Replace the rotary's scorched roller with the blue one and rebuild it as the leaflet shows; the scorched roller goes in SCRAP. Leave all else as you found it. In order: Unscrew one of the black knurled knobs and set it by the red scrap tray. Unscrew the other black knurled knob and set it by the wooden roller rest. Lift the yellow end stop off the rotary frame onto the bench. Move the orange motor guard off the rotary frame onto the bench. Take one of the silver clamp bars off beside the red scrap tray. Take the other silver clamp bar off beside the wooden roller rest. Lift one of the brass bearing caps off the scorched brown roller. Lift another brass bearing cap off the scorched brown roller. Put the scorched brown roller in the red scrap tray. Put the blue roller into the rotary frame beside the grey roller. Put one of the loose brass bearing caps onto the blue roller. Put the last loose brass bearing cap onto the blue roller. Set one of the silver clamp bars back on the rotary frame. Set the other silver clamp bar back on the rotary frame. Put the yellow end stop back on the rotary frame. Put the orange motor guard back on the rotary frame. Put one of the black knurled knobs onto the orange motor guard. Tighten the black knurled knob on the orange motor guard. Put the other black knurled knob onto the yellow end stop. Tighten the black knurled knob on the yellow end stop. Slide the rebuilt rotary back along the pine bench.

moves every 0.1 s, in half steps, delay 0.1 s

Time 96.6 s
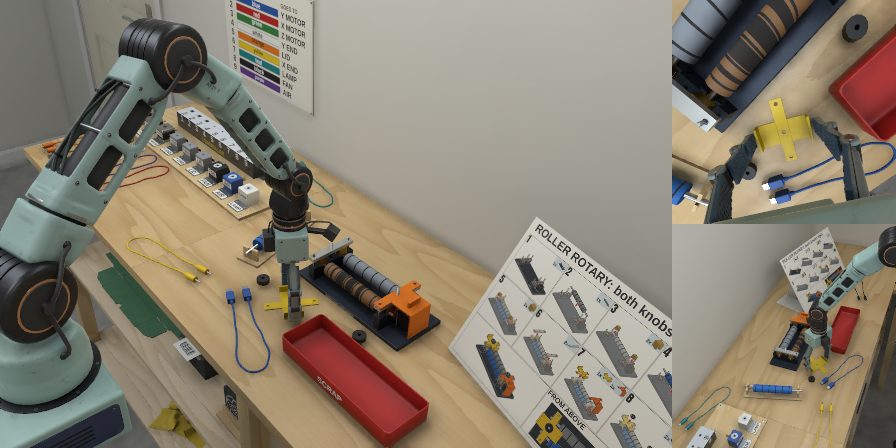C534 R481719501499600501520501402097e443579462

R551440482500484500460
R575446476500480500460
R585458472499478502460
R593464472499478502469
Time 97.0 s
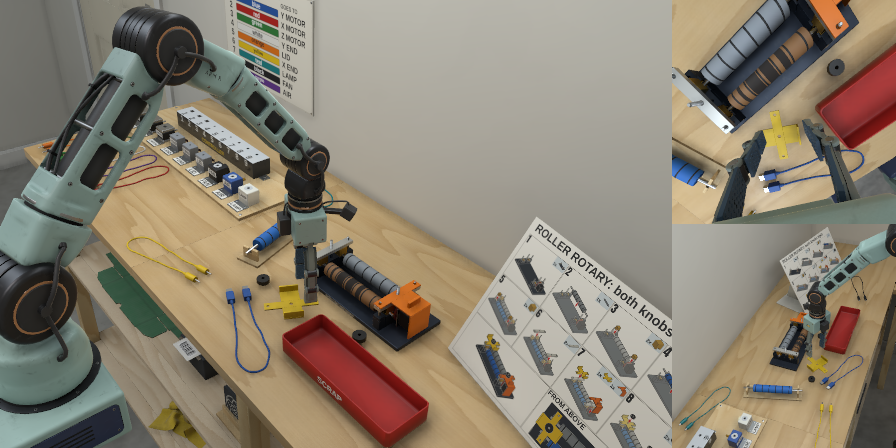C534 R491706498500600501530501404059e445575455

R593466472500478500500
R593464472500478500500
R592464469500478500500
R594466470499478497500
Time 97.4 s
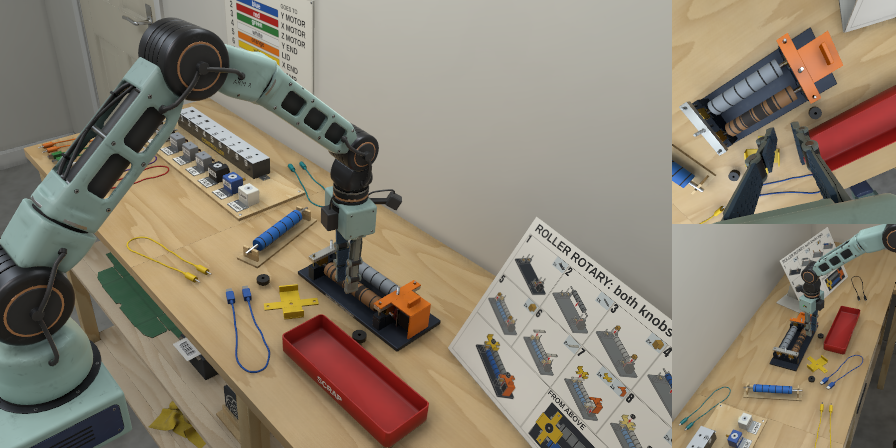C534 R511697492499600501545501411028e454577449

R591468471499478497500
R590472472500478500500
R586480474500480500500
R564500481500486500500
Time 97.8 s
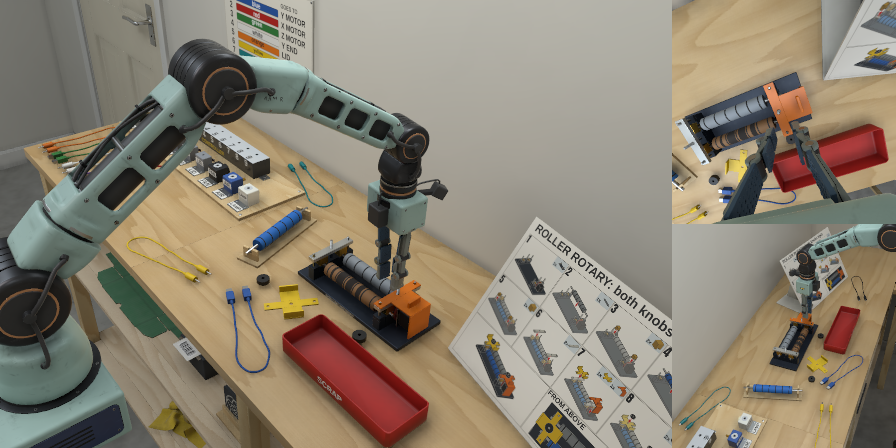C534 R529691487499600500558501419028e464583445

R535522488501492498500
R515526496501496498500
R504516501
R500508500
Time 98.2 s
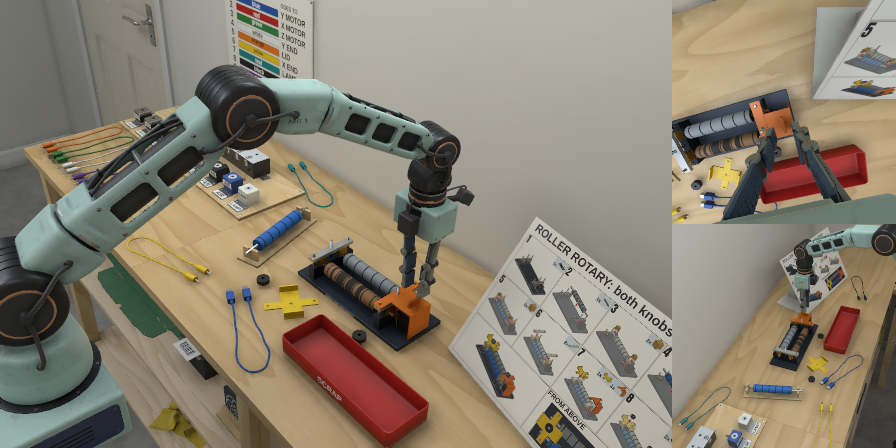C534 R541693483499600501566501425028e470590443

hold
R500500500
hold
hold
R502520501
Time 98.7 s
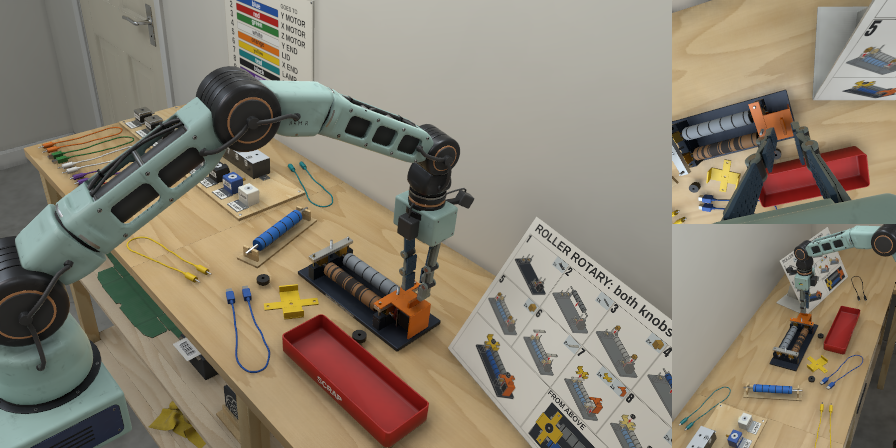C534 R541694483499600501566501425028e470591443

R501538503
R501538503
R499526502
R500512500
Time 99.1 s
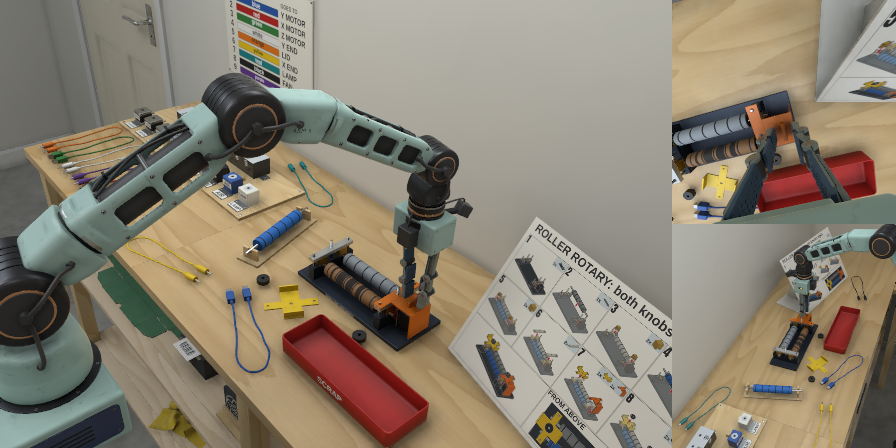C534 R541699483499600501566501425028e472594444

hold
hold
R498500499498500499472
hold
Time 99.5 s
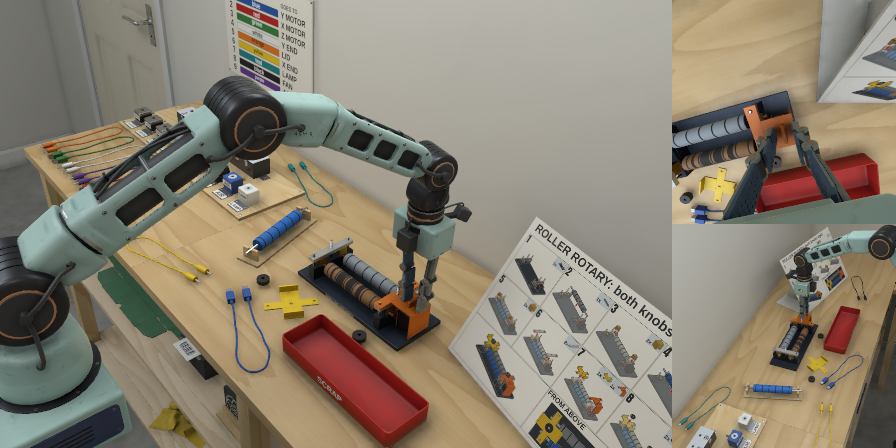C534 R541701483499600501566501425028e472594444

R500500500
hold
hold
hold
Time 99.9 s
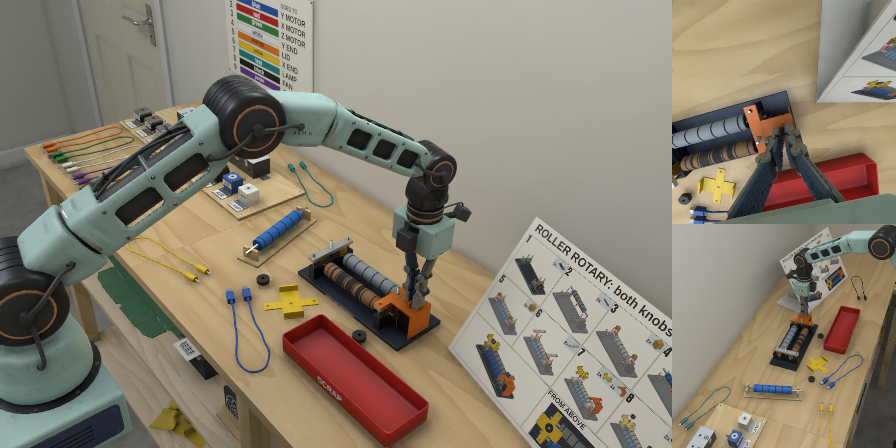C534 R541701483500600500566500425005e472594445

hold
hold
hold
hold
R500478500
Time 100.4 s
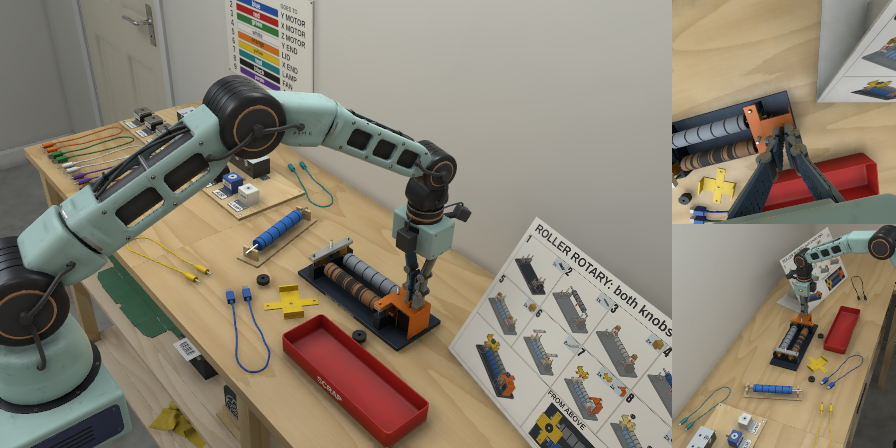C534 R541701483500600500566500425005e472594445

R500454500
R500436500
R501434496500498500500
R508444467493494493500
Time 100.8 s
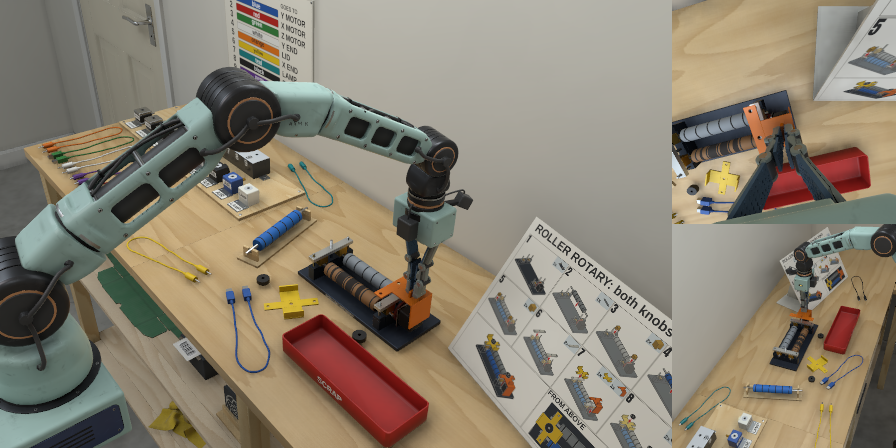C534 R541693483500600500566500425005e470590444

R514464434485490487500
R519490413481488482500
R521512403479486481500
R522524398479486481500
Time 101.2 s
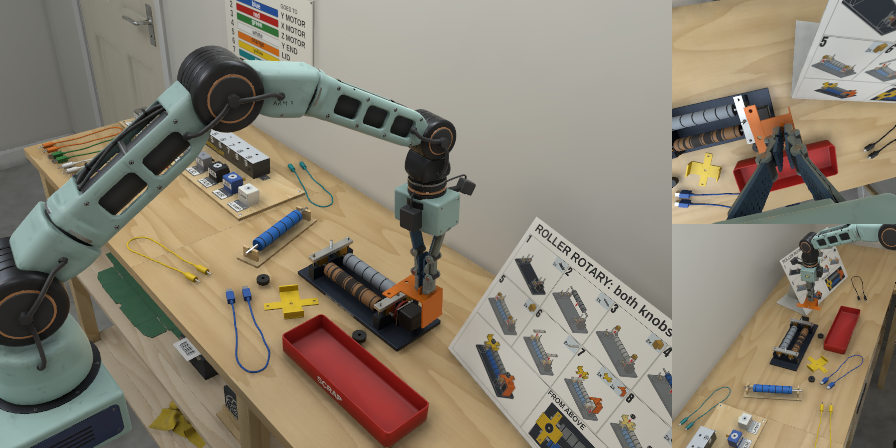C534 R543685474507600494569490429005e465582441

R522526398480486479500
R522526398482486477500
R521526400482486477500
R522526398482486477500
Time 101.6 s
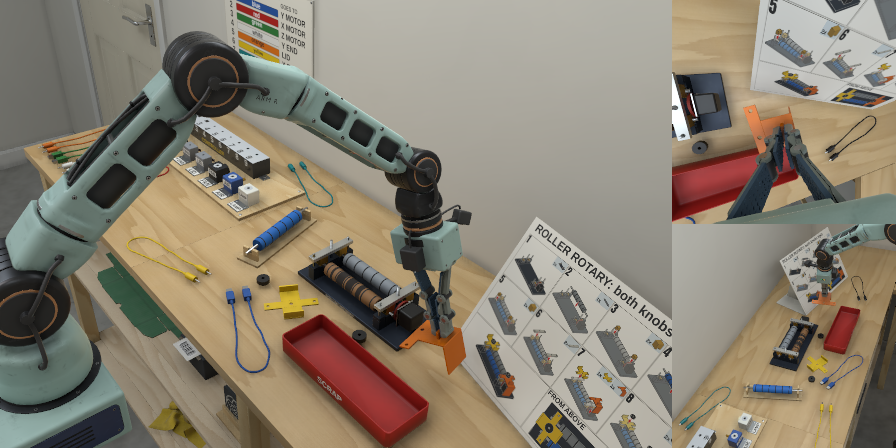C534 R549691449526594480574467441005e461577439

R521528400482486477500
R522536406483486476500
R519544413484486477500
R513548439486488481500
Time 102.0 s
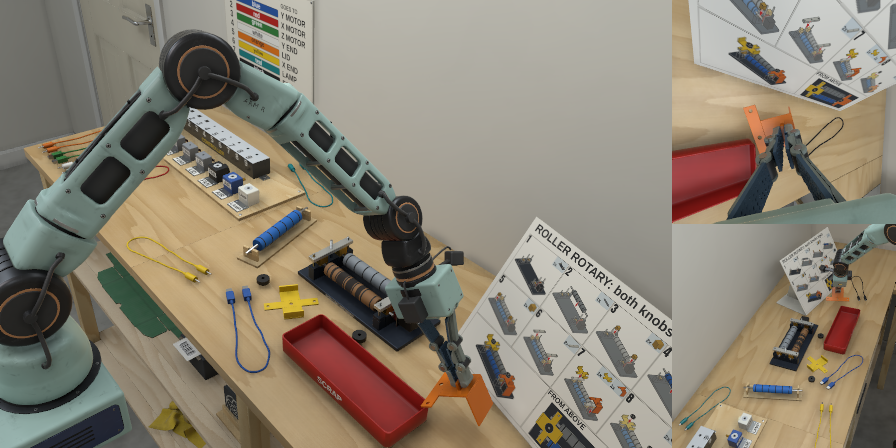C534 R553696430542587473572450452005e460577442

R508544467490492486500
R505532486494496491500
R502520497
R500510500
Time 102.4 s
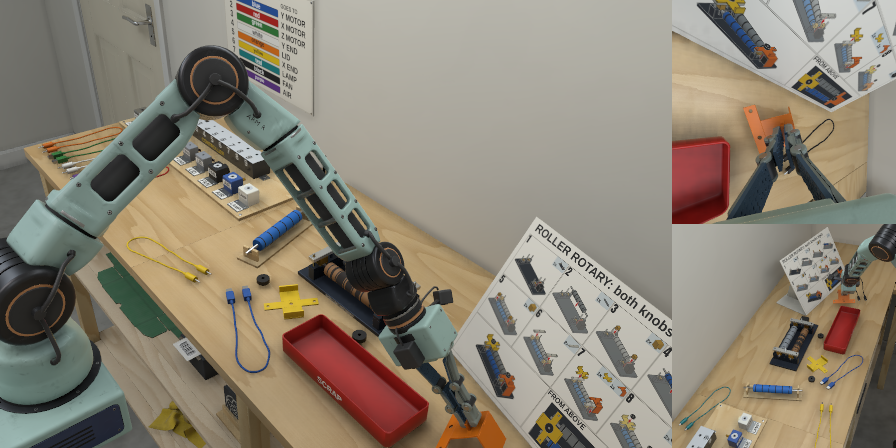C534 R556706418554579470569438462005e460588455

hold
hold
hold
R500510500
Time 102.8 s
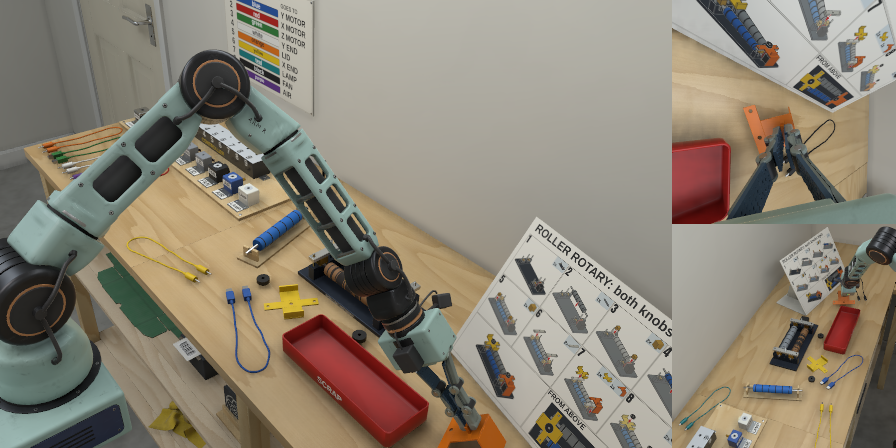C534 R556708418555578470568437463005e460589456

R500520500
R500520500
R500514500
hold
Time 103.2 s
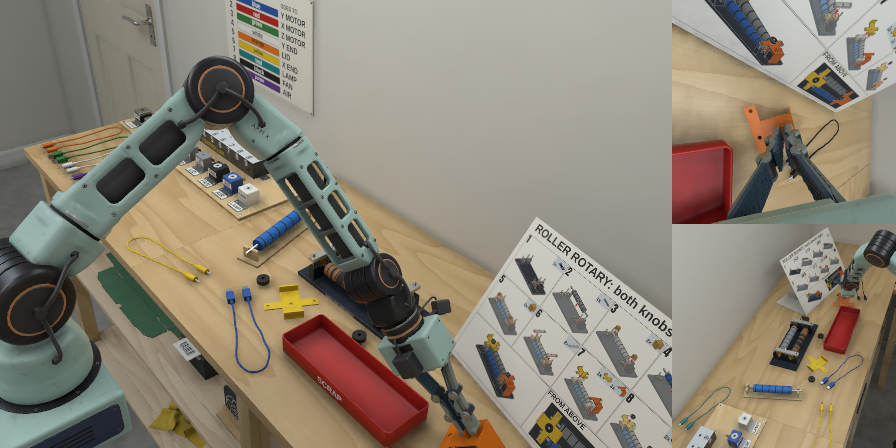C534 R556711418555578470569437463005e461592457

hold
hold
R500502500
R500504500
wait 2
R500502500500500500514
hold
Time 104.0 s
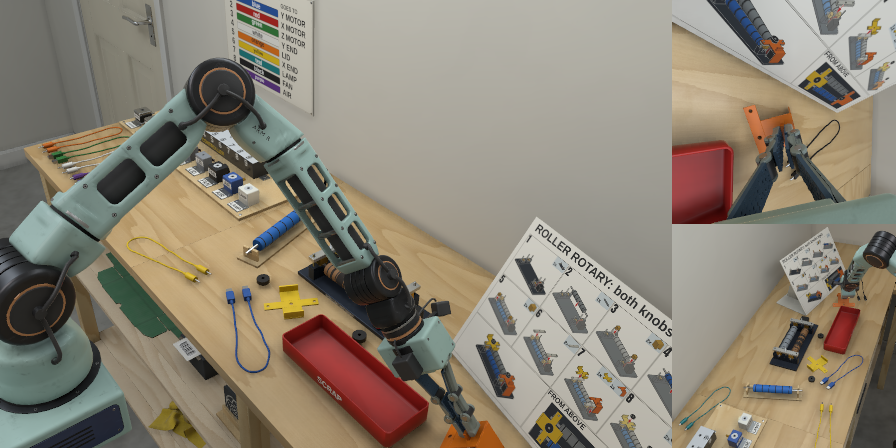C534 R556712418555578470568437463005e461593458

hold
hold
hold
R492488504
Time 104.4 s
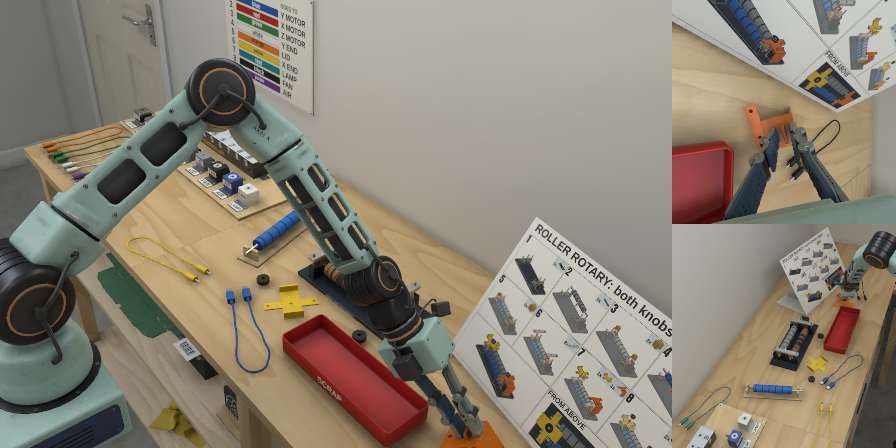C534 R556712418555578470568437463020e461593458

R484474509
R486460510
R490454510502502501510
R489452534506506509500
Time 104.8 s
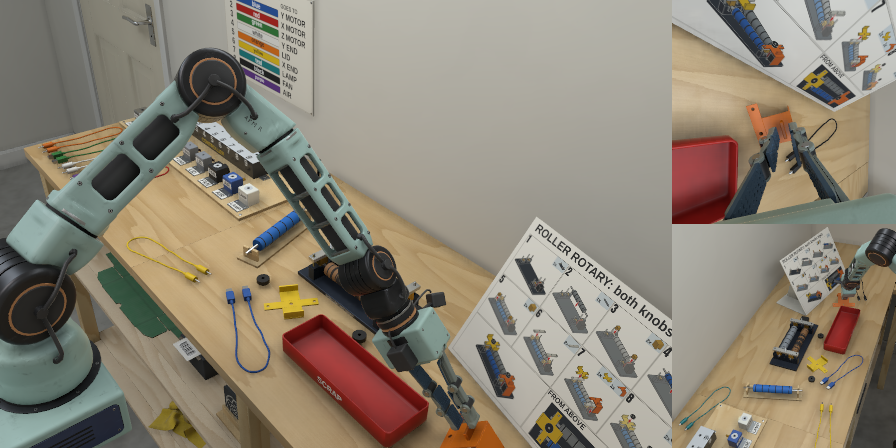C534 R553707419555578470568437463020e458588457

R481454562509512518500
R478462587513514524500
R474474604516514526500
R472482610517514524500
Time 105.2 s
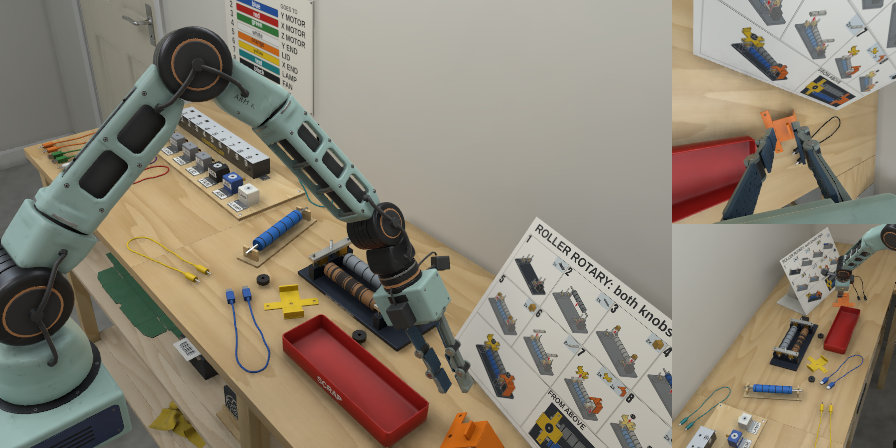C534 R550697432544585472572447454030e456577446

R471486612517514524500
R471488612520514524500
R471488609520516524500
R471488609520516524500
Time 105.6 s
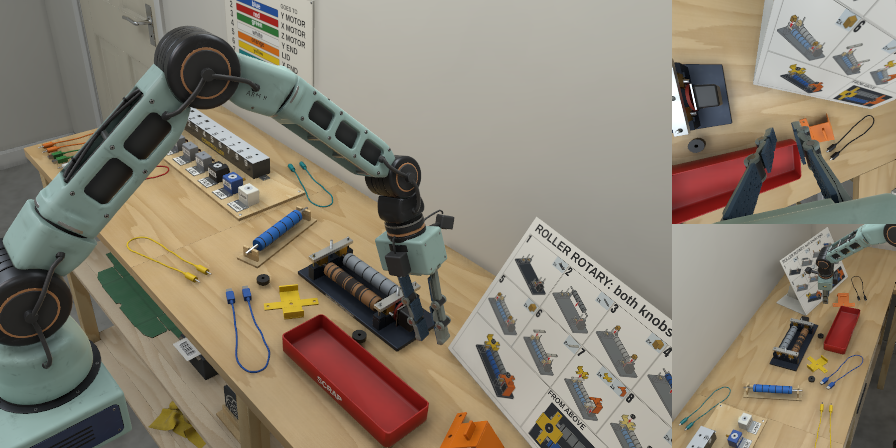C534 R544694453528593478574464443030e459577443

R471488612521514522500
R474492608521514519500
R474498604521514519500
R480514581517510514500
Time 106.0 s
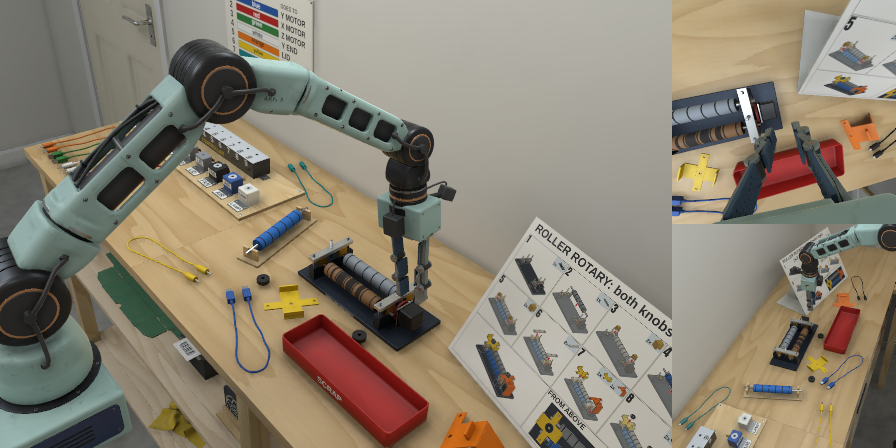C534 R537690479508599491570488429030e463583445

R489528548512506511500
R494530523508504506500
R498522506
R500510500
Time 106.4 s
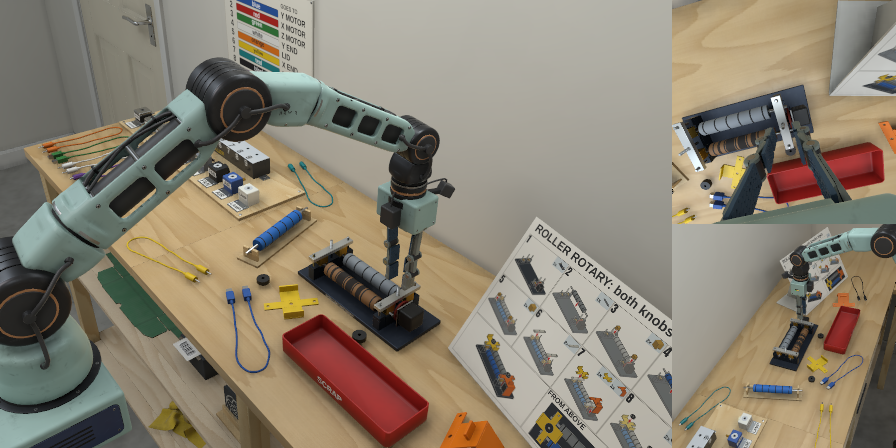C534 R534694491500600499566500425030e467589447

hold
hold
hold
hold
R500520500
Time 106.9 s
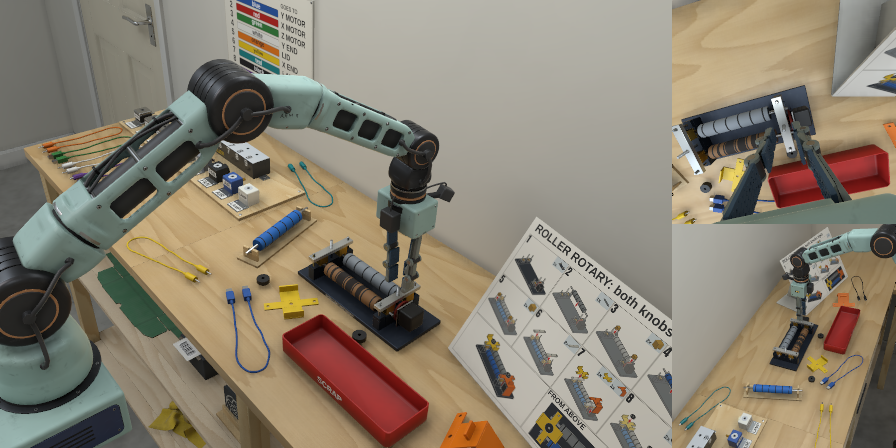C534 R534696491500600501566501425030e467590447

R500540500
R500542500
R502526501
R500512500
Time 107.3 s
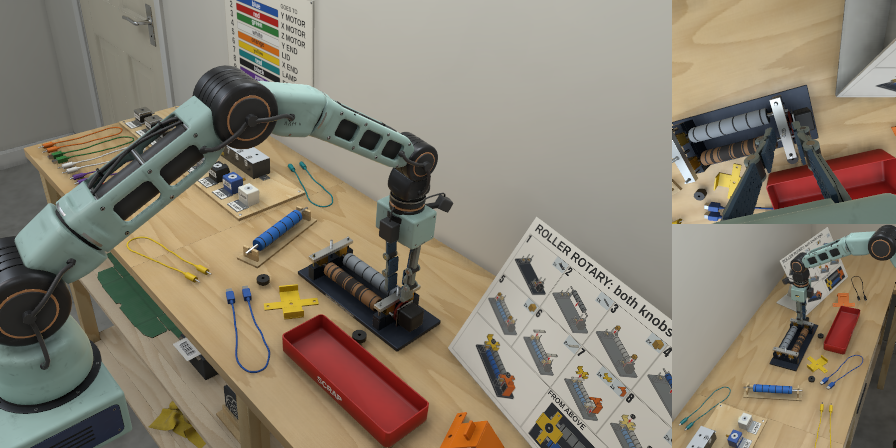C534 R534702491500600501566501425030e469593448

hold
R500500500
hold
R500500500500500500470
hold
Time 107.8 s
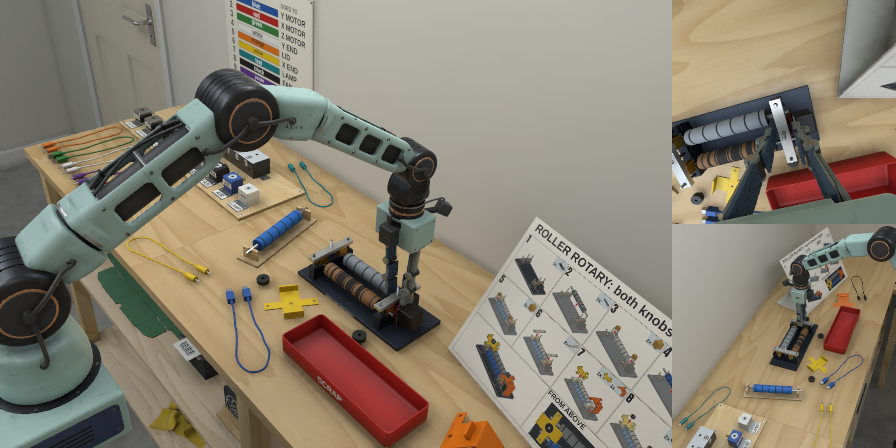C534 R534704491500600501566501425030e469593448

hold
hold
hold
hold
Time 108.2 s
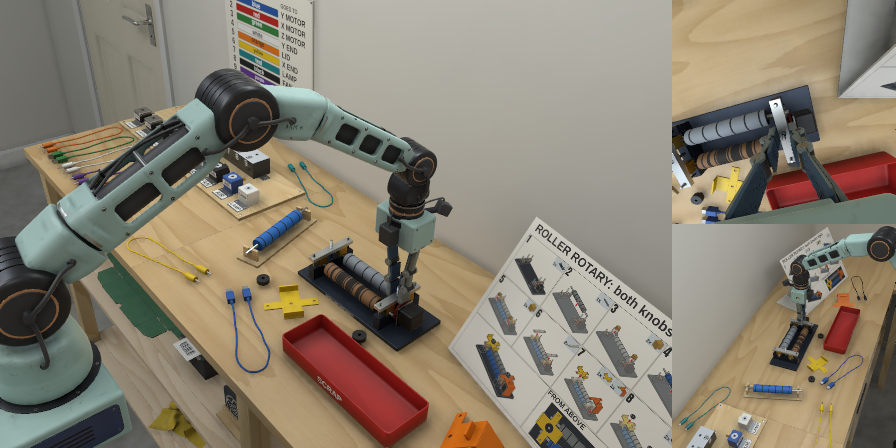C534 R534704491500600501566501425017e469593448

hold
hold
R500484500
R500466500
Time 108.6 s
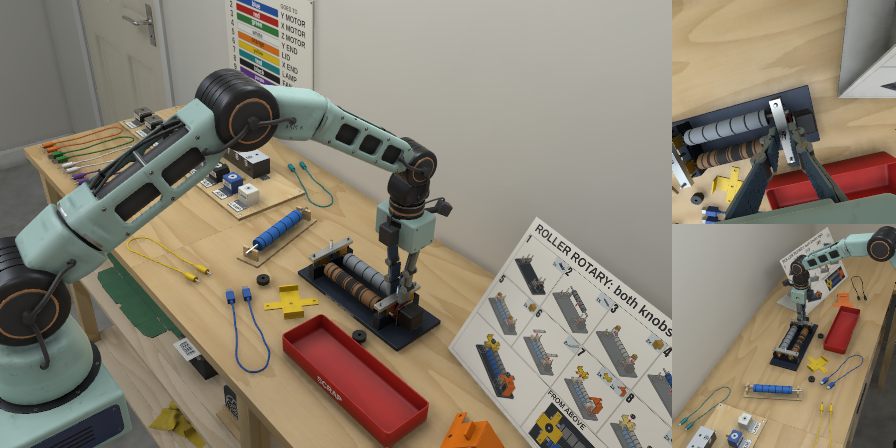C534 R534704491500600501566501425017e469593448

R500452500
R501452496500504500500
R505470465500530500500
R509498428500558500500
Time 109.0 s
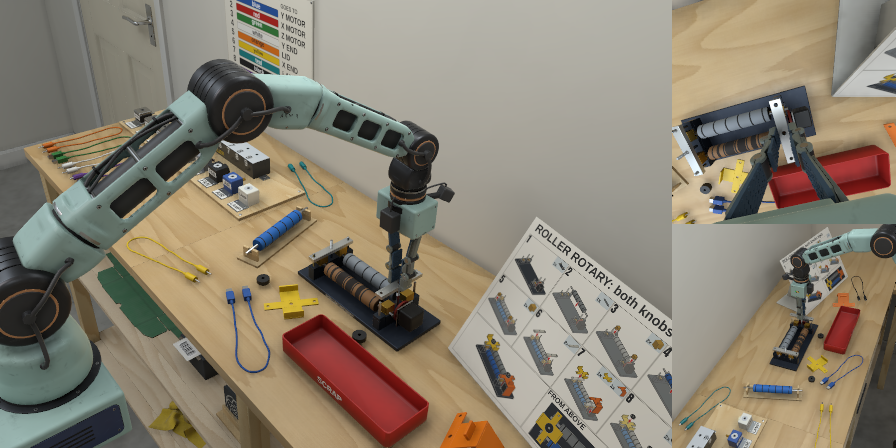C534 R534695491500600501565501424017e467589447

R512526409500574500500
R515546405500578500500
R512558409500576500500
R513562411500576500500
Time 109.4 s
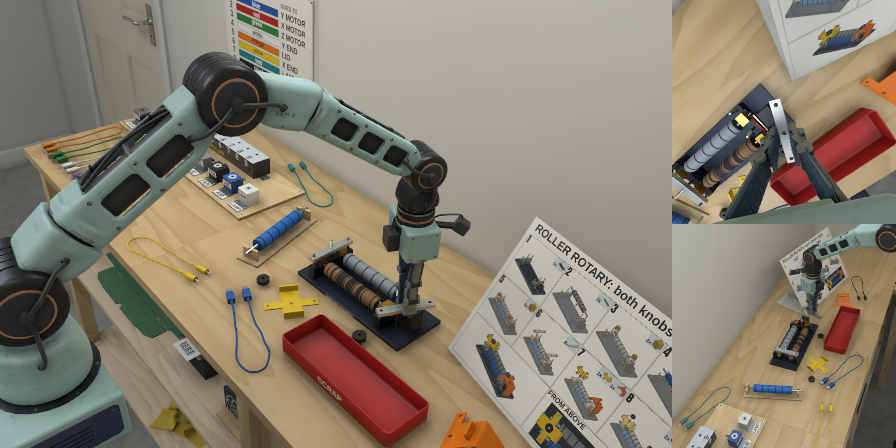C534 R537699473500600501520501402017e467585442

R510560434500564500500
R505554457498548499500
R502538480498526499500
R501522496
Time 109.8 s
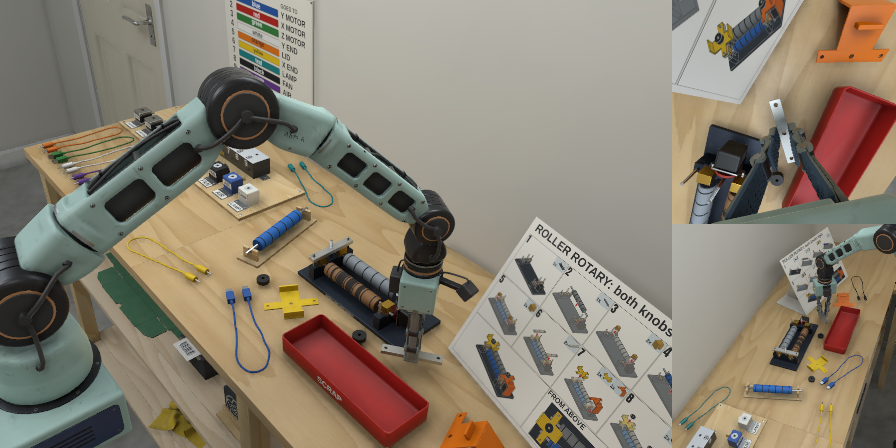C534 R539711459500600501475501403017e471589441

R500510500500502500500
hold
hold
hold
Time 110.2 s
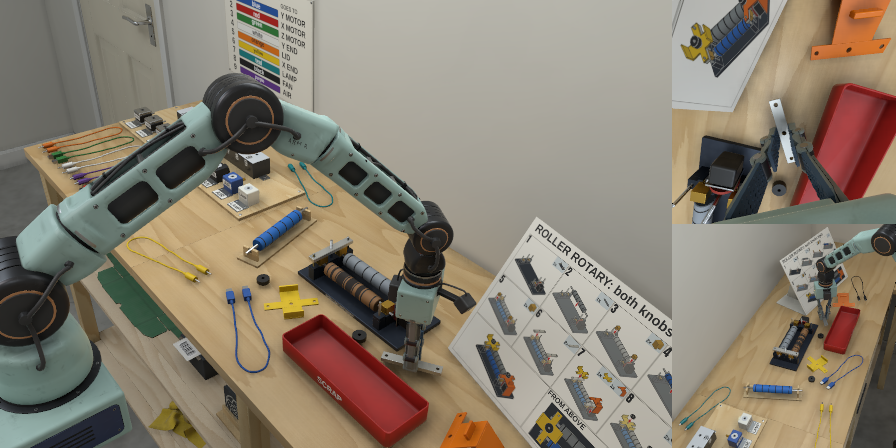C534 R539715458500600500468501405017e472591441

hold
R500510500
R501520498
R501520498
R500514500
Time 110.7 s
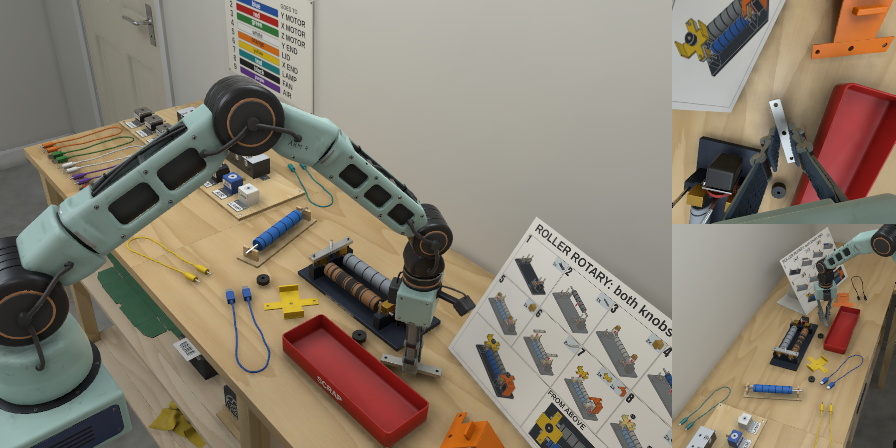C534 R539717458500600500468500405017e473592441

hold
hold
R500502500500500500512
hold
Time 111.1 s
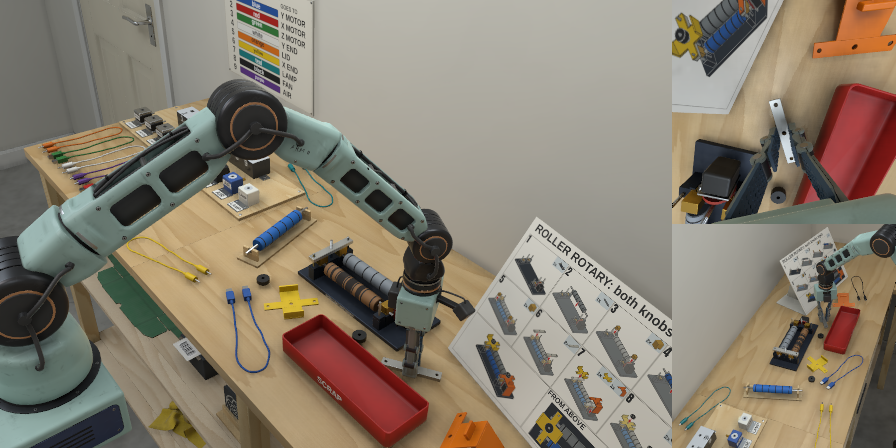C534 R539719458500600501468501405017e473593442

hold
hold
hold
hold
R500484500
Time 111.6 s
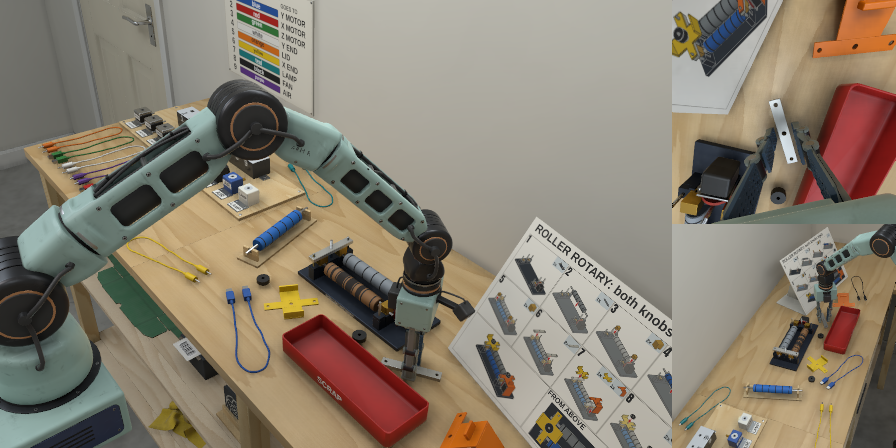C534 R539719458500600501468501405029e473593442

R498466503500498500500
R494442513500488500500
R486428527500476500500
R475430551500468500500
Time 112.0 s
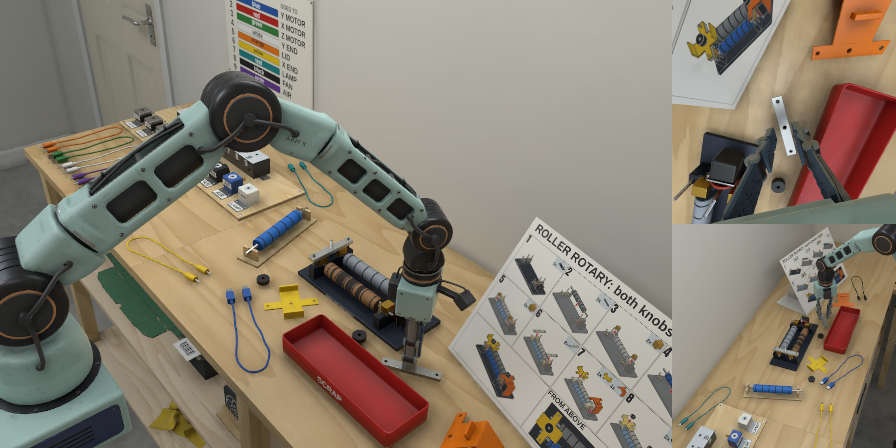C534 R539712459500600501471501404029e471589441

R462444569499466502500
R457458582499466502500
R455470586500468500500
R454476587500466500500
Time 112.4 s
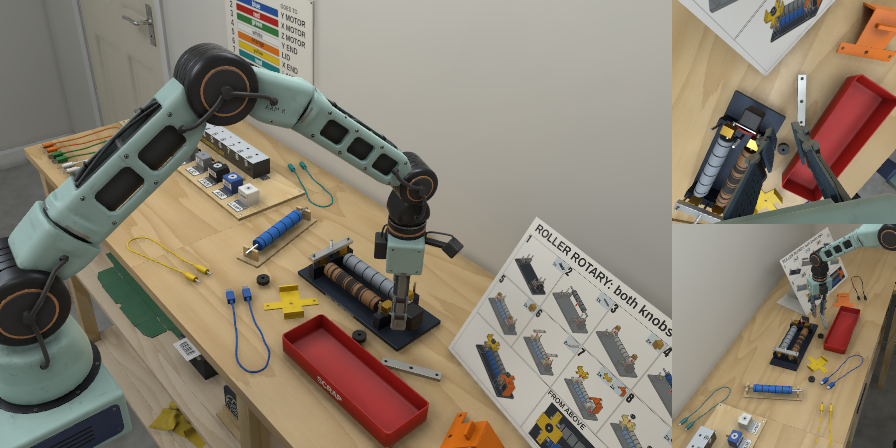C534 R531699473500600501496501400029e463582444

R453478589499466502500
R453480592499466502500
R453482589500468500500
R453480589500468500500
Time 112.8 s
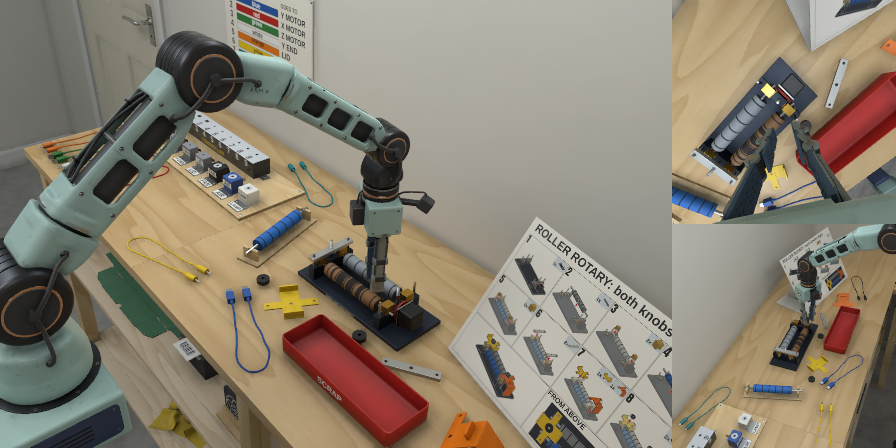C534 R521694492500600500522500402029e457581450

R453480589502466501500
R454482587502466501500
R453482589500466500500
R454490587500468500500
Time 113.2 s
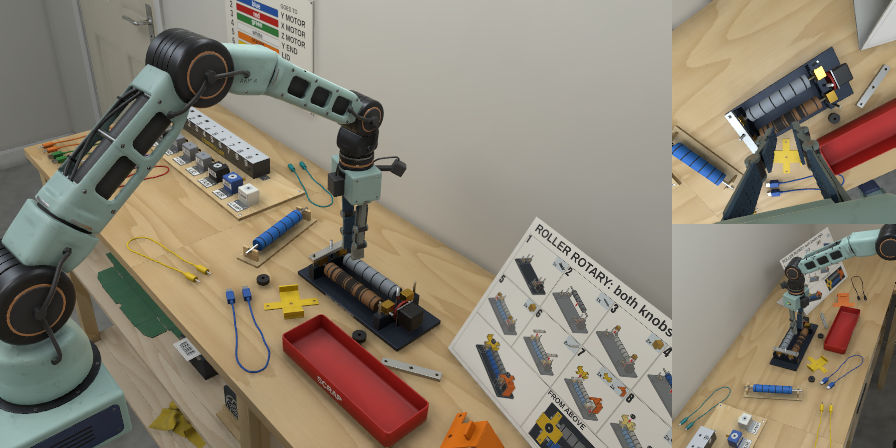C534 R510690511500600500546501411029e453582457

R457506582500470500500
R472524554500478500500
R486538527502486501500
R497532508
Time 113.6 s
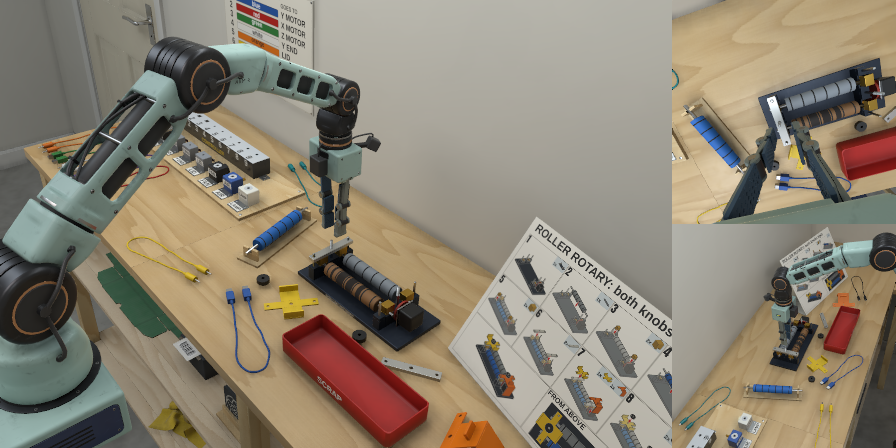C534 R502690527500600500563500422029e450588464

R500520500503498499500
R500508500
R500502500500500500500
hold
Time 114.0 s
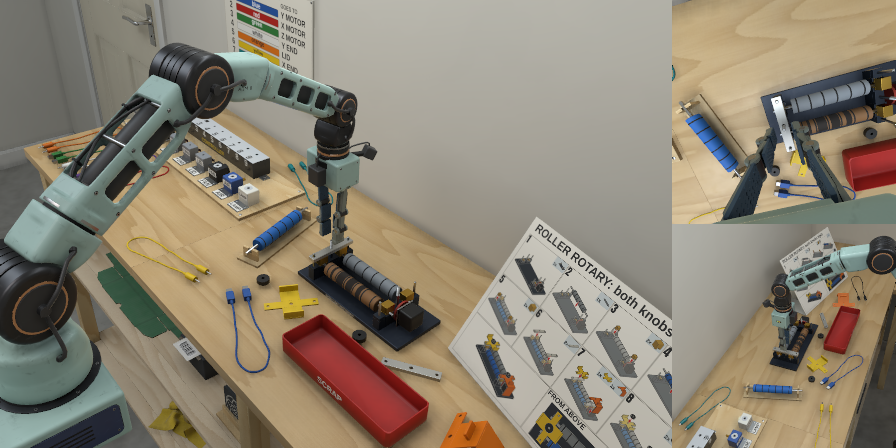C534 R501696529500600501566501425029e451590465

hold
hold
R500520500
R500540500500498500500
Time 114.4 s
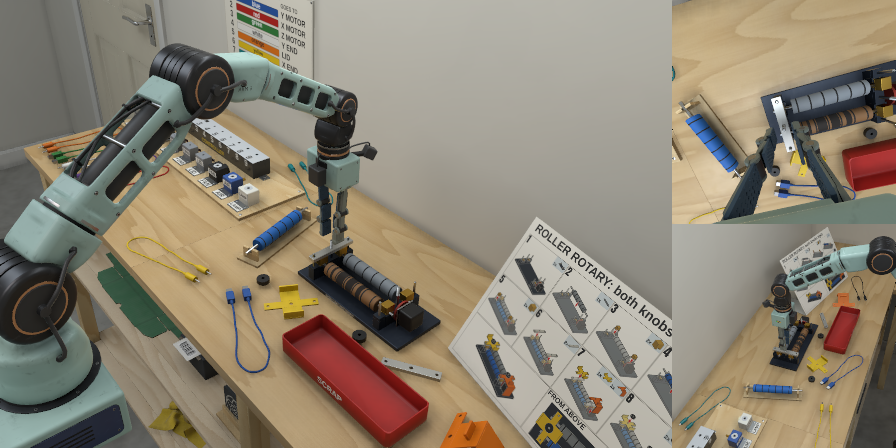C534 R501696529500600501566501425029e451590465

R500542500
R500528500
R500514500
hold
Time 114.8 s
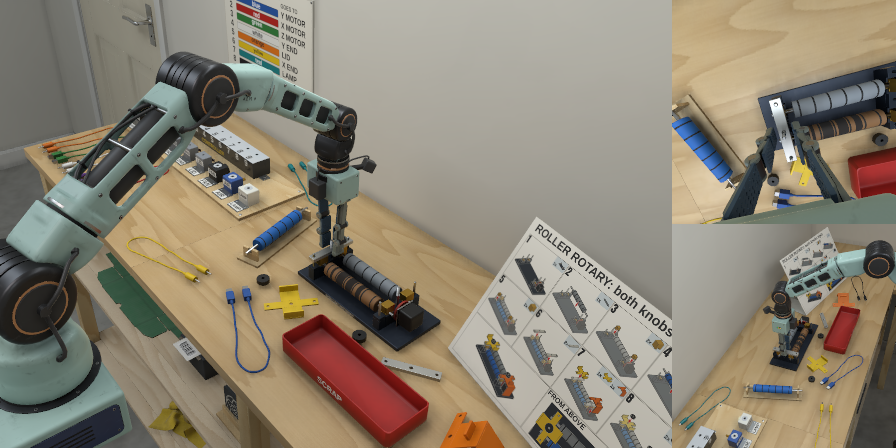C534 R501703529500600500567501426029e453594467

hold
R498500499
hold
R500500500500500500471
hold
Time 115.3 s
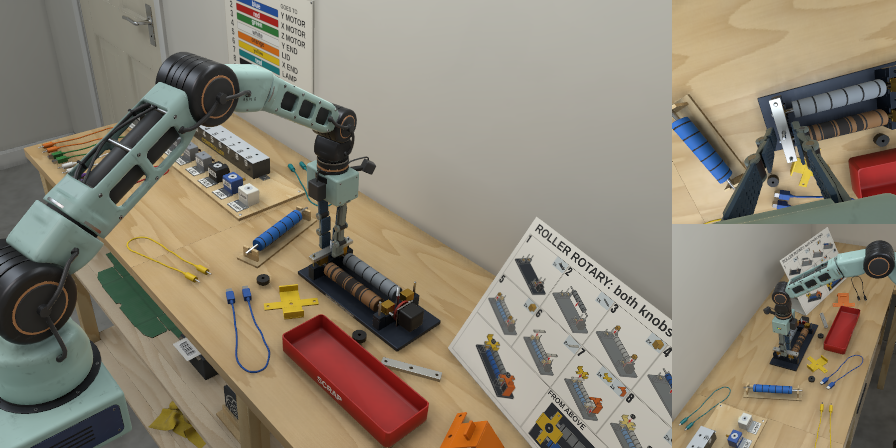C534 R501704529500600500567501426029e453594467

hold
hold
hold
hold
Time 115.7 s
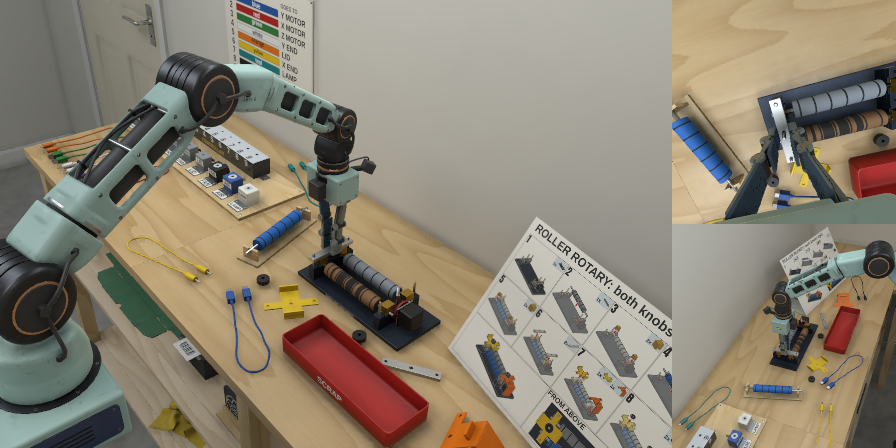C534 R501704529500600500567501426017e453594467

hold
hold
R500484500
R500466500
